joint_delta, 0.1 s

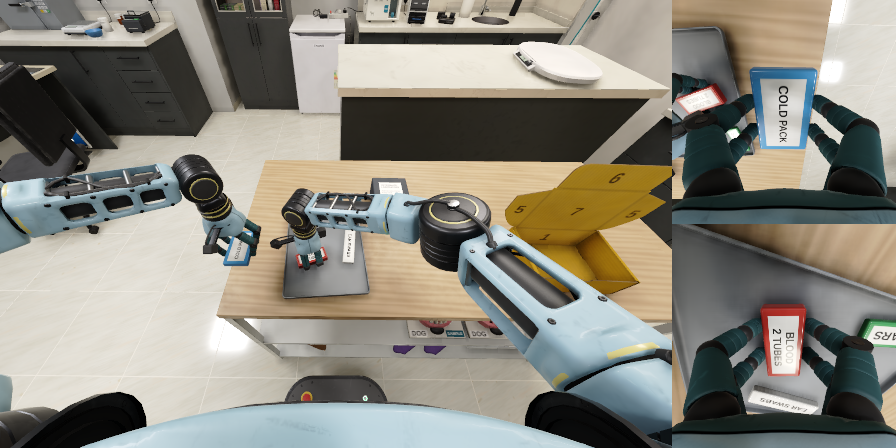R joints 76 -7 -106 57 85 -70 47, 471 79 19, 1 0 -100, 94 34 1, 39, tips 19 -28 131, 19 27 131, -19 27 131, -19 -28 131. L joints 98 59 -112 111 89 -75 -38, 441 245 128, 0 0 -100, 0 100 0, 54, tips 19 34 130, 19 -36 131, -19 -36 131, -19 34 131. Torso joints 748. Base. Head 0 52. Camera 129 2 621, 61 0 -79, 0 -100 0

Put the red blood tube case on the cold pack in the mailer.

R500501500501499502501483t500515495i500477492m500478493r500523492 L500500500500500500500486t500485497i500524494m500525494r500476494 B500500500
